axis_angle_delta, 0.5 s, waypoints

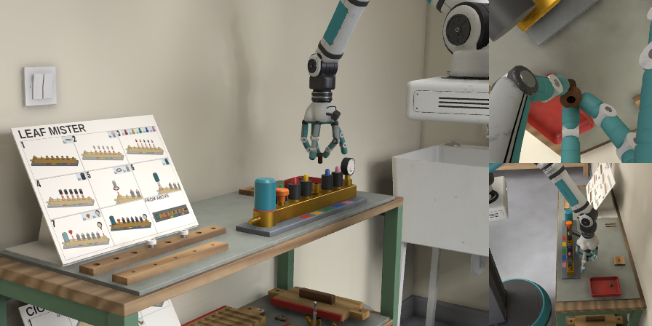R 523 -309 143, 0 1 -100, 98 -19 0, 15, tips 0 -16 145, 100 -33 140, 9 13 146, -9 12 145, -90 -29 144. Camera -163 1670 441, 42 -89 -16, -90 -43 1

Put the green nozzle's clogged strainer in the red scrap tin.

position: 2.2 -10.6 -4.5; rotation: -0.81 -0.44 0.39 0.7; gripper: 0.1; thumb: 0.0 1.0 -0.6; index: 0.1 0.0 -0.1; middle: -0.5 -0.8 -0.4; ring: 0.4 -0.7 -0.4; little: 0.1 0.0 0.0
